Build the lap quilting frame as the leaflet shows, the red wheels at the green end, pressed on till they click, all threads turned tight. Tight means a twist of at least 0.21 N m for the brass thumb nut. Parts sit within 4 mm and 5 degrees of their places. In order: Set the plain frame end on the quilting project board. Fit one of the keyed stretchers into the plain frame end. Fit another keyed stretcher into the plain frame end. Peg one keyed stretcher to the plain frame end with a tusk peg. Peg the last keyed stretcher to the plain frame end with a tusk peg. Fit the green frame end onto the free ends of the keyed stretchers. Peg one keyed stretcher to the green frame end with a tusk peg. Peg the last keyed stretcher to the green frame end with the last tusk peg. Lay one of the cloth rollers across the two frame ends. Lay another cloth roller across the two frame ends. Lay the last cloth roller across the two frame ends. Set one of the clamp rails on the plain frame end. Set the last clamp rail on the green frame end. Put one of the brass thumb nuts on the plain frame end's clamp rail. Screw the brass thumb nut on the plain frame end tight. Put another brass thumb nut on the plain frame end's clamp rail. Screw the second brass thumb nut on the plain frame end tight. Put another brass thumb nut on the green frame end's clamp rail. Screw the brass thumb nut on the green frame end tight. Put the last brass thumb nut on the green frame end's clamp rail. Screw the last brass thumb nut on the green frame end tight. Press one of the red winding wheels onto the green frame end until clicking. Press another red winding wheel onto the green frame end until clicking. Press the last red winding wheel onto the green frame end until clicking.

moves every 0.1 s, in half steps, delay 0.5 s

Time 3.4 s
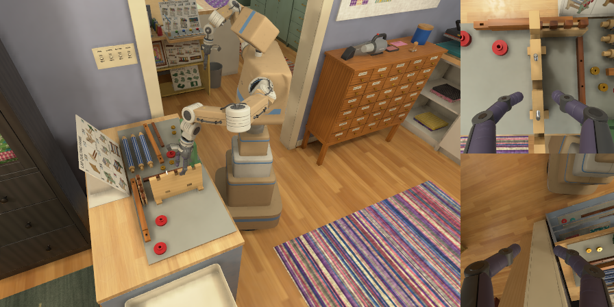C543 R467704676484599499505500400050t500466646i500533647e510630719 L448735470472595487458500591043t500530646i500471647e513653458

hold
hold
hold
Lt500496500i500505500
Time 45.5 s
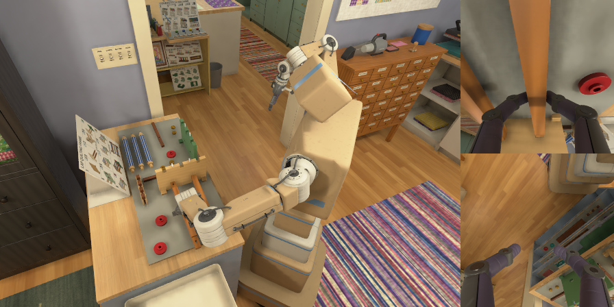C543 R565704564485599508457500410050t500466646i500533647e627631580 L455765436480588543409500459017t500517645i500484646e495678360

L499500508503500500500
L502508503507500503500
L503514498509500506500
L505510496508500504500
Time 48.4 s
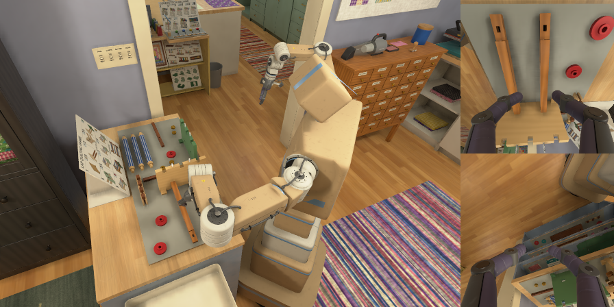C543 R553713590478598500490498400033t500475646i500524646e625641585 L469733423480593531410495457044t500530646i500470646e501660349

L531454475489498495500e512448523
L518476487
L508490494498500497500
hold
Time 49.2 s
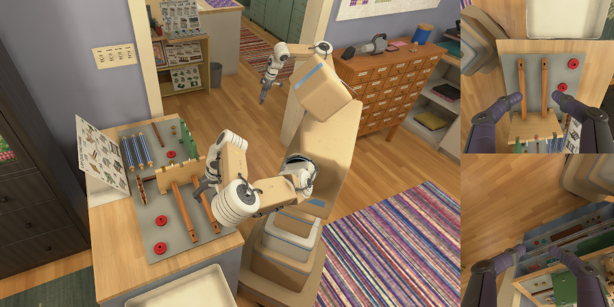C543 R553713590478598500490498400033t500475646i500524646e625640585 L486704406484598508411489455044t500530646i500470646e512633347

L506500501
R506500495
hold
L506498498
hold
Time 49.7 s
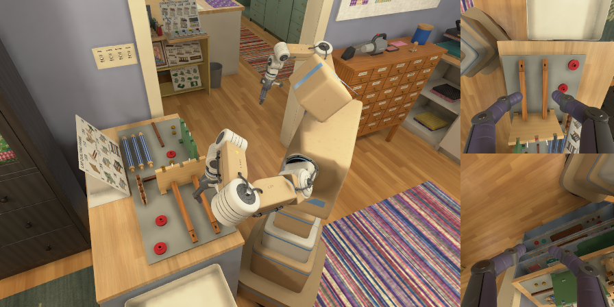C543 R553713590478598500490498400033t500475646i500524646e625640585 L487703406485599507411490455044t500530646i500470646e512633347

B500499501
B500497505
B500494511
B500490518
B500487524
B500483531
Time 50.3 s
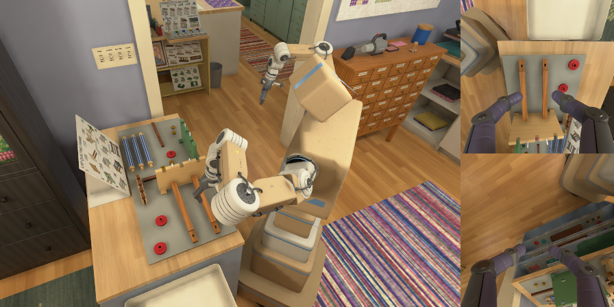C543 R553713590478598500490498400033t500475646i500524646e625640585 L487703406485599507411490455044t500530646i500470646e512633348

B501480537
B501476543
B501473549
B501471554
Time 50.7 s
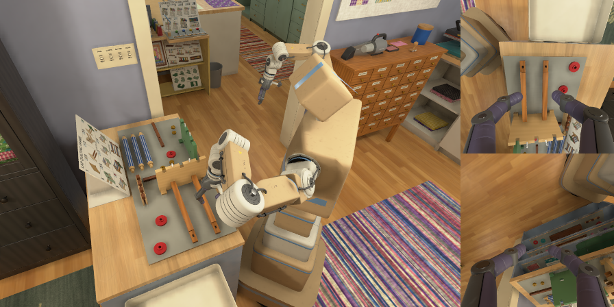C543 R549713591478598500494498400033t500475646i500524646e621640589 L490703405485599507413490452044t500530646i500470646e519633347

B501468559
B501465563
B502462569
B503461571
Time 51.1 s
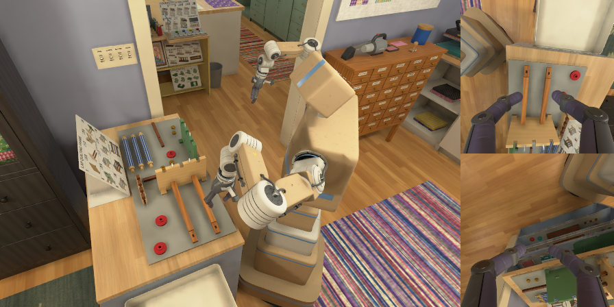C543 R539713593478598498504498400033t500475646i500524646e611640597 L498703401484599506418490444044t500530646i500470646e531633347

B503458576
B502457579
B502455581
B503453585
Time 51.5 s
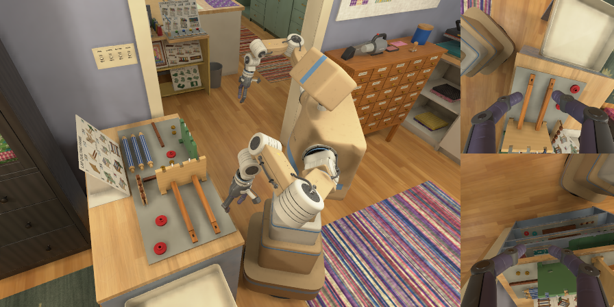C543 R518713593479598493523498403033t500475646i500524646e585640613 L515703397483599502430490429044t500530646i500470646e561633351

B504452587
B504452587
B503453586
B503451590
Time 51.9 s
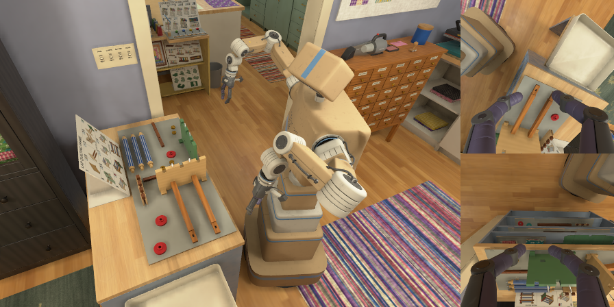C543 R494713588481598489544498410033t500475646i500524646e554640623 L534703397483599498448490415044t500530646i500470646e590633362

B503452588
B504451588
B504452587
B503454583
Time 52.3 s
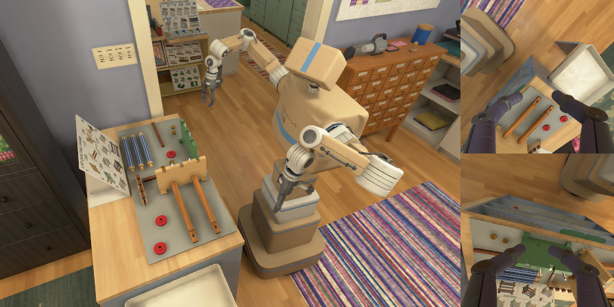C543 R473713580484598485562498422033t500475646i500524646e527640625 L553703401484599495467490406044t500530646i500470646e612633377

B502455584
R508496487 B501457582
B501459576
B502460573
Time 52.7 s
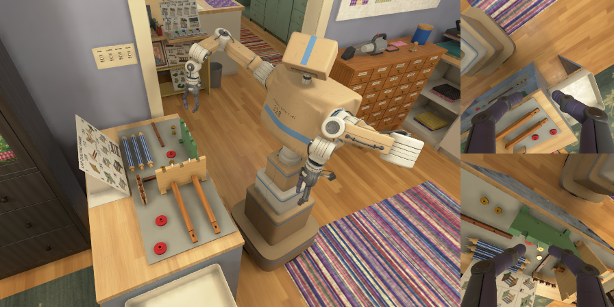C543 R450714562489598482581498441033t500475646i500524646e490639618 L574704411486599491493490401044t500530646i500470646e635633403

B503462568
B503464564
B502466561
B502470554
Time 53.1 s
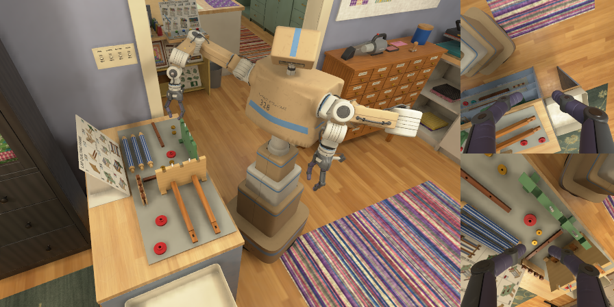C543 R433713540494597479594498465033t500475646i500524646e452638599 L593703429489599487520489403044t500530646i500470646e657635438

B501472550
B501475544
B500479538
L506500498500500500500 B500482533
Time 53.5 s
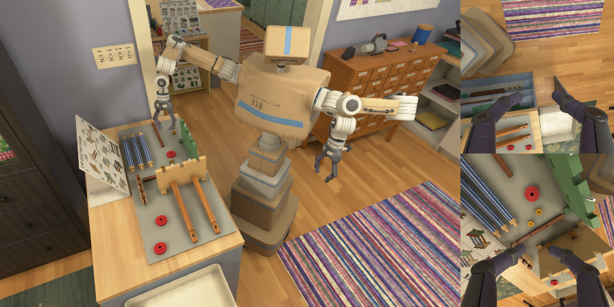C543 R425713520498598479598498482033t500475646i500524646e436638587 L603704439491599486537490408044t500530646i500470646e662634458

B500485527
B501489520
B500493513
B500496506
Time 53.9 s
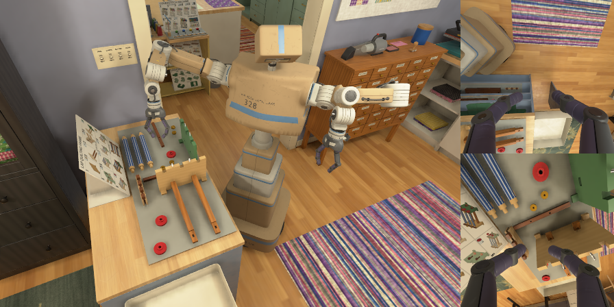C543 R420714506501598478600498496033t500475646i500524646e421639575 L607703452494599484550490414044t500530646i500470646e663632478

hold
hold
R500500500
R486520491498494501500
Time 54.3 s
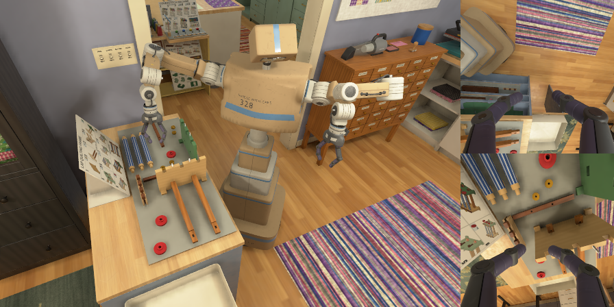C543 R419714496503598478600498505033t500475646i500524646e414639565 L610703459495599484557489419044t500530646i500470646e663633491

R469546478497486500500e492532476
R453568465494480499500e490552465
R443582459494478499500e491562457
R439590457493476500500e496562451
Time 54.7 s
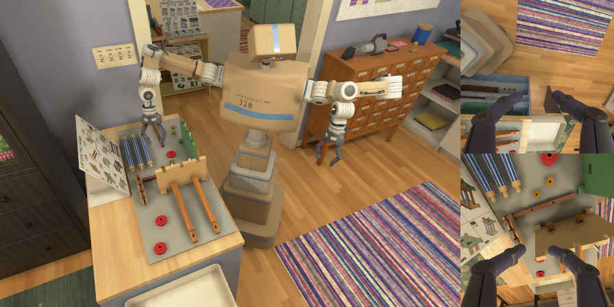C543 R418714496503598478600498506033t500475646i500524646e413639564 L611703459495599484558490419044t500530646i500470646e663633491

R441590456491476501500e507554441
R445582458492478503500e511548440
R449574463492478503500e517552435
R462556471494484502500e519548442
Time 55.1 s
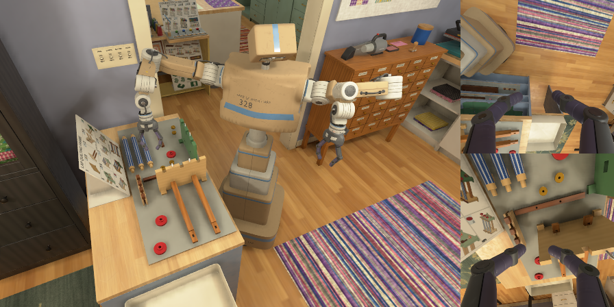C543 R413722491506597478599498514034t500475646i500524646e412645560 L611704459495599484558490419044t500530646i500470646e663633491

R473540480494488502500
R487518489
hold
hold
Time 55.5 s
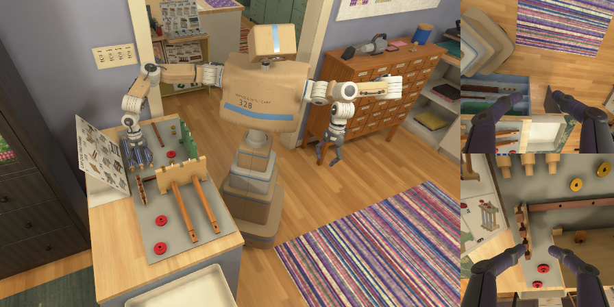C543 R401742482510596475595498531034t500475646i500524646e413656548 L610704459495599484558490419044t500530646i500470646e663633491

hold
hold
hold
R502496499
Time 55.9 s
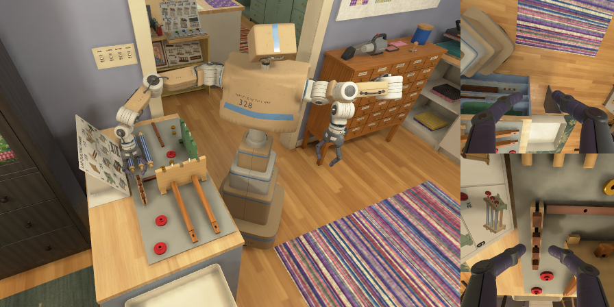C543 R394751477512596473592500540034t500475646i500524646e416664540 L610704459495599484558490419044t500530646i500470646e663632491

hold
hold
R501496502
hold
hold
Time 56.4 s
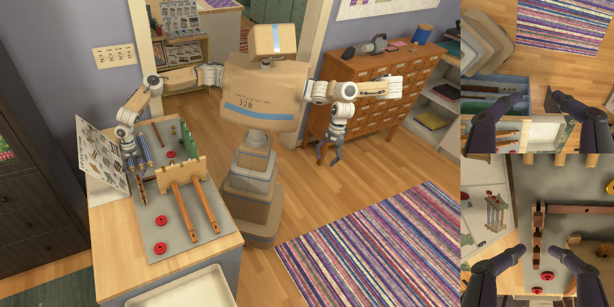C543 R394751477512596473592500540034t500475646i500524646e416664540 L611703459495599484558490419044t500530646i500470646e663632491

R504512499
R506528495
R507536493
R507534490
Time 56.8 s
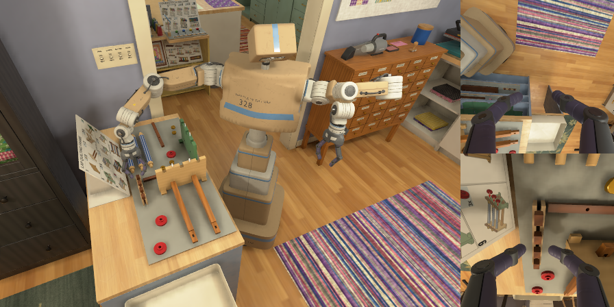C543 R394751476512596473592500540034t500475646i500524646e416664539 L611703459495599484558490419044t500530646i500470646e663632491

R507530493
R505524494
R503512498
hold
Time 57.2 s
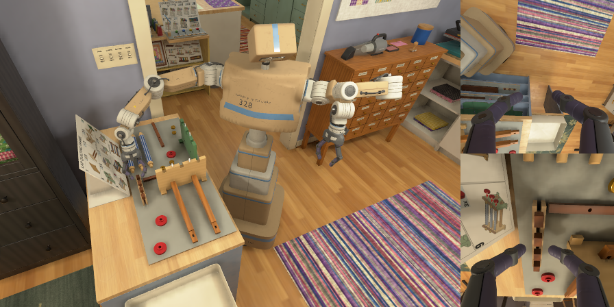C543 R395755475512596473592500540034t500475646i500524646e418667537 L611703459495599484558490419044t500530646i500470646e663632491

R502496503
hold
Rt500505500i500496500
hold
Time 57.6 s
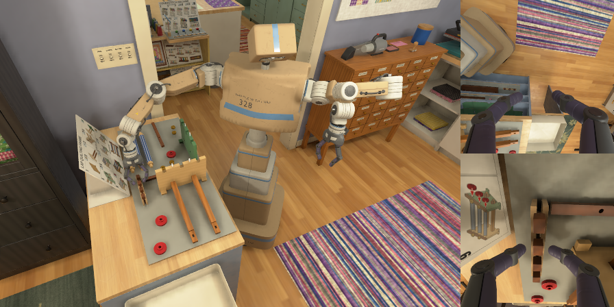C543 R395761473512596473592500540034t500475646i500524646e420671535 L611704459495599484558490419044t500530646i500470646e663632491

Rt500505500
Rt500505500i500496500
Rt500505500i500496500
Rt500505500
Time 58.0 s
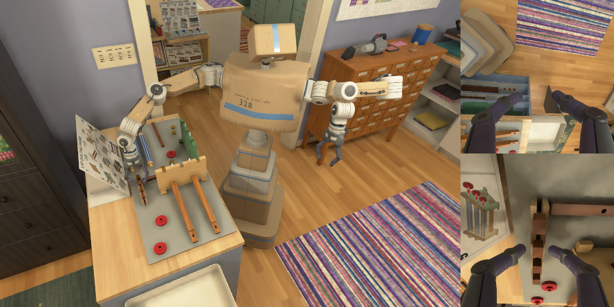C543 R395762473512596473592500540033t500475646i500524646e420672534 L611703459495599484558490419044t500530646i500470646e663632491

Rt500505500i500496500
Rt500505500i500496500
Rt500505500
Rt500505498i500493498
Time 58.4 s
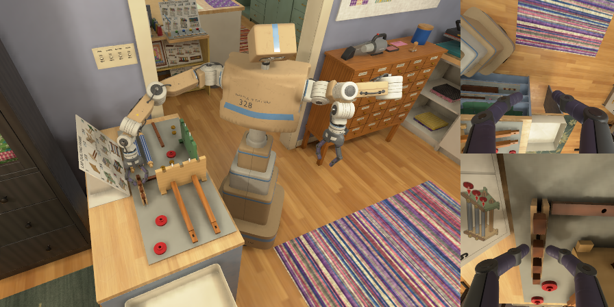C543 R395762473512596473592500540022t500481646i500520646e420672534 L611704459495599484558490419044t500530646i500470646e663632491

Rt500516492i500477489
Rt500525485i500463478
R502494503t500527483i500459473
R502474503t500527484
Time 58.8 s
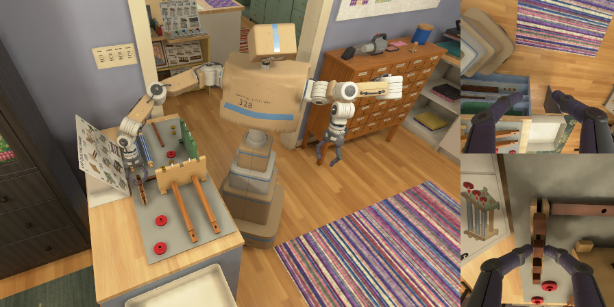C543 R395762473512596473592500540014t500486646i500517646e420672534 L611703459495599484558490419044t500530646i500470646e663632491

R505450504
R517432507501500502500
R535426514503500500500
R565430525504498499500
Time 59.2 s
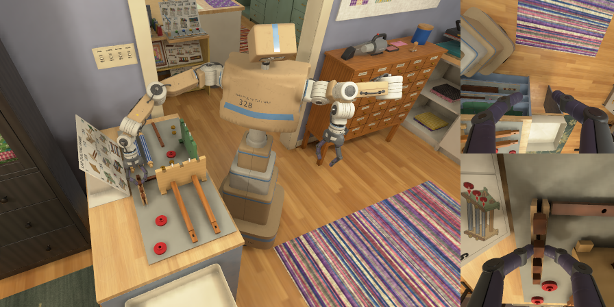C543 R395762473512596473592500540010t500489645i500515646e420672534 L611704459495599484558490419044t500530646i500470646e663632491

R588438533506498501500
R601442538507498503500
R609444537507498503500
R602460532507498500500e500478510
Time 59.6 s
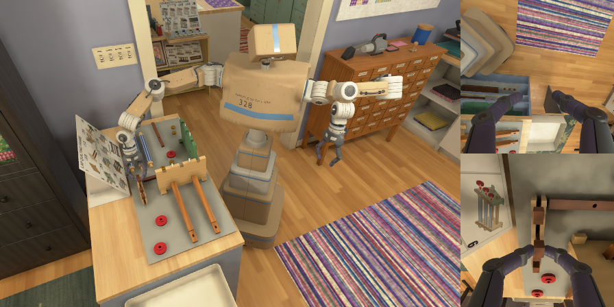C543 R397751474511596473592501540009t500490645i500515646e416663540 L610703459495599484558490419044t500530646i500470646e663632491

R592482522507498500500e506484491
R569516507e508500477
R541542492e509516469
R519552486e509522469
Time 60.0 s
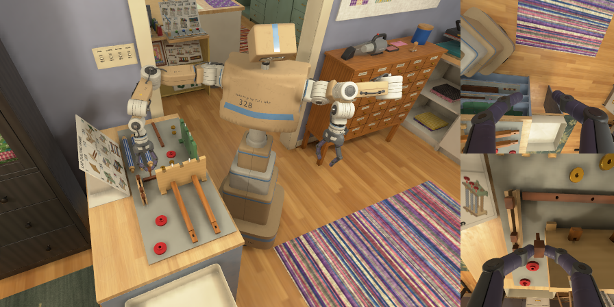C543 R413740480510597476591501541009t500490645i500515646e413657549 L611703459495599484558490419044t500530646i500470646e663632491

R511544487
R505524494
R503508500
hold
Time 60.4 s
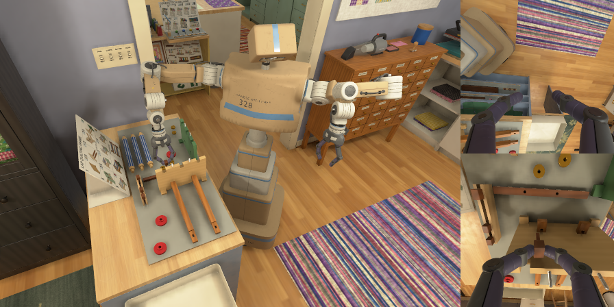C543 R432738484508598480591501542009t500490645i500515646e413655547 L611703459495599484558490419044t500530646i500470646e663632491

hold
hold
R499500498502500499500
R499504496
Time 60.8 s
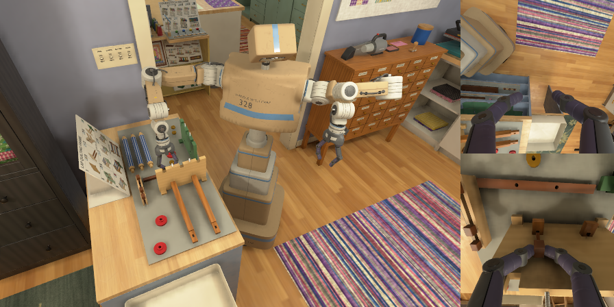C543 R434746481509598480591500542009t500490645i500515646e414658544 L611704459495599484558490419044t500530646i500470646e663633491

R501508494502500496500
R502508499
R501508502
R501510502
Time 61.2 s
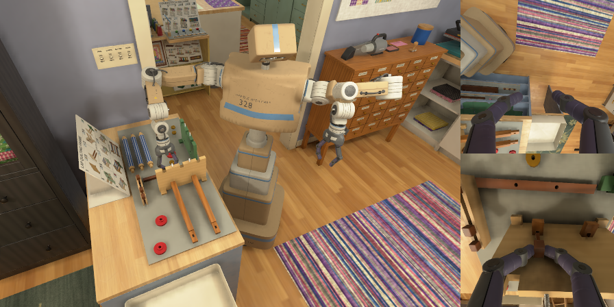C543 R434746481510598480591499542009t500490645i500515646e415658544 L611704459495599484558490419044t500530646i500470646e663633491

R501510502
R501508502
R501508502
R500510503
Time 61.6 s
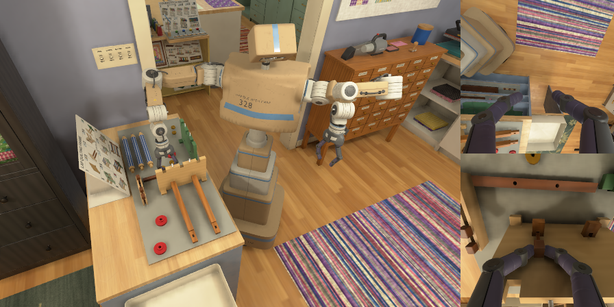C543 R434748480511598481591497542009t500490645i500515646e415660543 L611703459495599484558490419044t500530646i500470646e663633491

R500510503
R500510503
R501510502
R501510502
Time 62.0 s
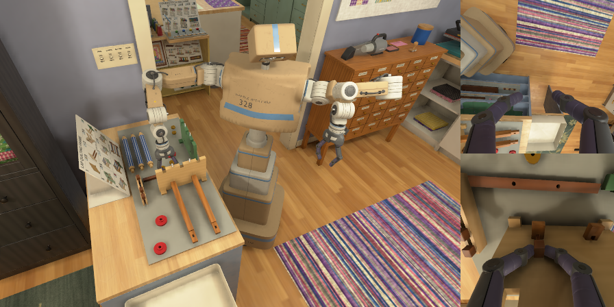C543 R434750480511598481591497542009t500490645i500515646e415660543 L611704459495599484558490419044t500530646i500470646e663633491

R501510502
R501510502
R501508502
R501508502
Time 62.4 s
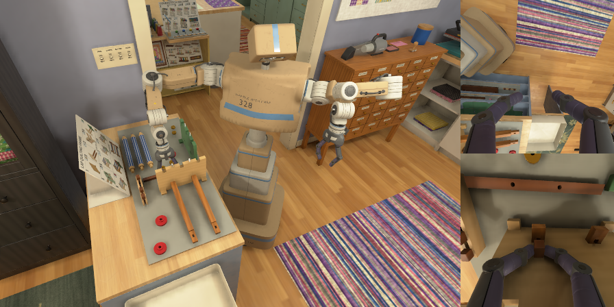C543 R433753481511598481591497542009t500490645i500515646e415662542 L611704459495599484558490419044t500530646i500470646e663633491

R501508502
R501506502
hold
R501498502
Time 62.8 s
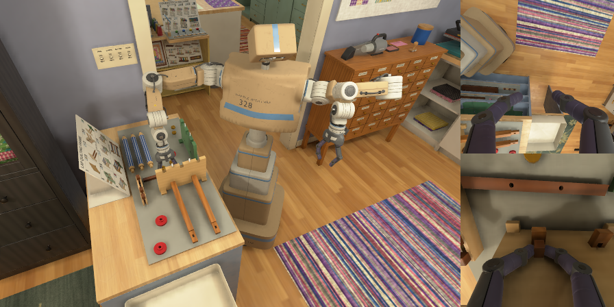C543 R433756481511598481591497542009t500490645i500515646e415663542 L611703459495599484558490419044t500530646i500470646e663632491

hold
hold
hold
hold
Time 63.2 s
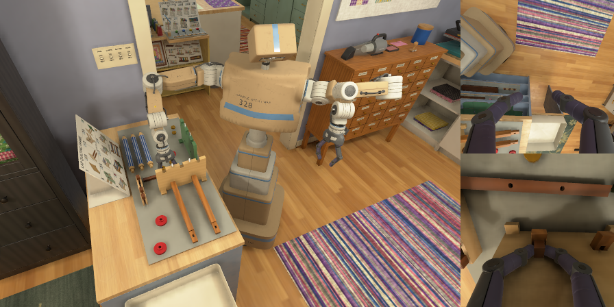C543 R433757481511598481591497542009t500490645i500515646e415664542 L611704459495599484558490419044t500530646i500470646e663632491

hold
Rt500516492i500473486
Rt500503499i500495499
Rt500498500i500501500
Rt500497500i500504500
Rt500490500i500508500
Rt500486500i500511500
R501496502t500489501i500507501
Ri500503500
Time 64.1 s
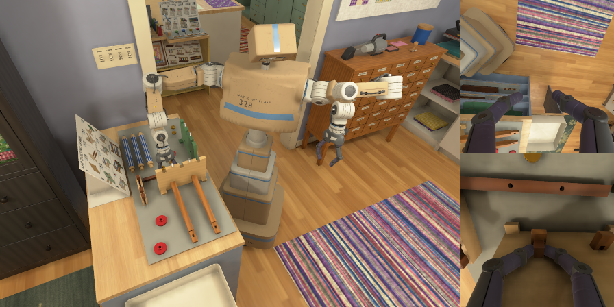C543 R433757481511598481591497542011t500488645i500516646e415664542 L611704459495599484558490419044t500530646i500470646e663632491

R500488503t500499500
R497470507i500499500
R489452513
R473448514
